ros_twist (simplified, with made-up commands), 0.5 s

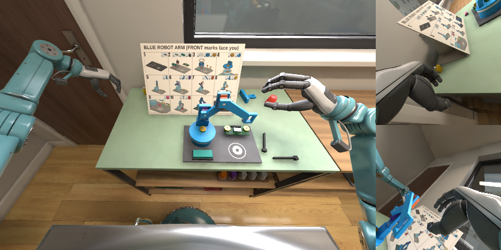R 458 -232 1030, 44 75 -50, 25 43 87, 38, tips 15 20 124, 24 73 125, 7 73 125. L 650 365 889, 2 -4 -100, -57 82 -4, 46, tips 15 -16 125, 24 -78 125, 6 -77 125. Base. Camera 175 0 1273, 59 0 -80, 1 -100 0

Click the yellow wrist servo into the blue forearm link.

right_twist: {linear: {x: 0.000, y: 0.000, z: 0.000}, angular: {x: 0.00, y: 0.00, z: 0.00}}
right_gripper: {position: 0.038}
right_thumb: {thumb_x: 0.000, thumb_y: 0.000, thumb_z: 0.000}
right_index: {index_x: 0.000, index_y: 0.000, index_z: 0.000}
right_middle: {middle_x: 0.000, middle_y: 0.000, middle_z: 0.000}
left_twist: {linear: {x: 0.082, y: -0.127, z: 0.039}, angular: {x: 0.02, y: -0.01, z: 0.66}}
left_gripper: {position: 0.046}
left_thumb: {thumb_x: 0.000, thumb_y: 0.000, thumb_z: 0.000}
left_index: {index_x: 0.000, index_y: 0.000, index_z: 0.000}
left_middle: {middle_x: 0.000, middle_y: 0.000, middle_z: 0.000}
cmd_vel: {linear: {x: 0.000, y: 0.000}, angular: {z: 0.000}}
